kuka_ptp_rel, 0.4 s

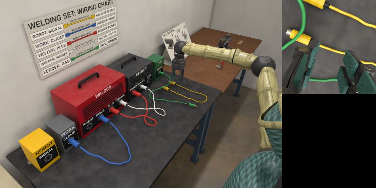R joints 130 60 46 78 -67 -87 -91, 777 -607 114, -1 4 -100, -98 -18 1, 41. Torso joints 470. Base. Camera 147 524 932, 52 -61 -60, -76 -64 0

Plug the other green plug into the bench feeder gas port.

PTP_REL {A1 2.03, A2 3.94, A3 0.94, A4 7.93, A5 -3.38, A6 -1.71, A7 -21.41}
SET_torso({t1 -1.3})
